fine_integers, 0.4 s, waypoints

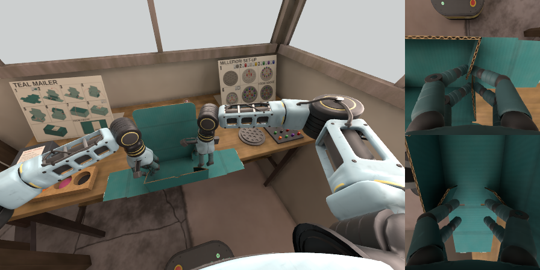R 443 -106 864, 1 10 -100, 100 -2 0, 43, tips 19 -30 131, 19 29 131, -19 29 131, -19 -29 131. L 448 118 857, 0 0 -100, 2 100 0, 0, tips 18 0 126, 19 -13 128, -19 -5 126, -19 7 128. Base. Camera 127 -22 1351, 67 -18 -72, -26 -97 0
44335,-10609,86369,-22005,-21472,-1124,4264,1855,-2999,13106,1857,2885,13096,-1857,2938,13110,-1857,-2942,13088,44827,11776,85655,266,31397,-64,0,1818,26,12614,1857,-1285,12831,-1857,-546,12614,-1857,716,12844,0,0,0

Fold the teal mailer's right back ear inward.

44501,-9243,86712,-22288,-21744,-383,11170,1855,-6530,12790,1857,6841,12667,-1857,5179,13103,-1857,-5177,13077,44971,11980,84666,266,31451,-30,0,1865,-1247,11869,1857,1430,11286,-1857,1679,11206,-1857,-2047,10955,-12,3,-2
